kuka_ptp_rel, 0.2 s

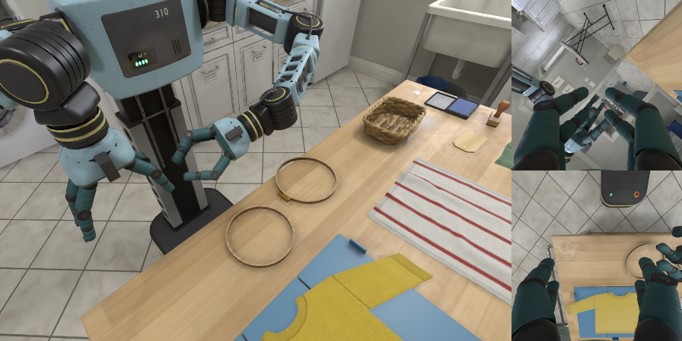R joints 104 58 -90 102 -80 100 135, 469 -263 233, 0 0 -100, 0 100 0, 112, tips 19 -66 131, 19 66 131, -19 66 131, -19 -66 131. L joints 75 26 -88 89 -29 39 49, 439 -140 203, -20 -95 -24, 77 -1 -63, 22, tips 19 19 131, 19 -19 131, -19 -19 131, -19 19 131. Torso joints 749. Camera 815 -283 569, -53 45 -71, 68 74 -4

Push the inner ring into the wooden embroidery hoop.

L: PTP_REL {A1 1.61, A2 -2.06, A3 -0.67, A4 -0.68, A5 -16.89, A6 12.22, A7 -4.91}
